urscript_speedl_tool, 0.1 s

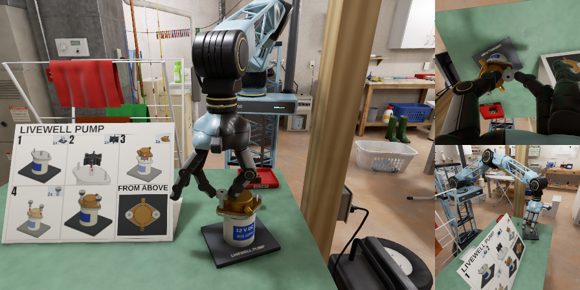R 8 280 459, 1 100 -1, -98 1 17, 24, tips 0 -24 176, 30 99 175, 0 24 178, -30 96 176. Base. Camera 1316, 0 36 93, 100 1 0

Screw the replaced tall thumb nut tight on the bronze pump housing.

speedl(in_tool([-0.004, -0.002, 0.002, 0.00, 0.00, 0.00]), a=5)
rq_move(207)
set_thumb([0.000, -0.016, 0.000])
set_index([0.000, 0.000, 0.000])
set_middle([0.000, 0.027, 0.004])
set_ring([0.000, 0.000, 0.000])
set_base([0.000, 0.000, 0.00])
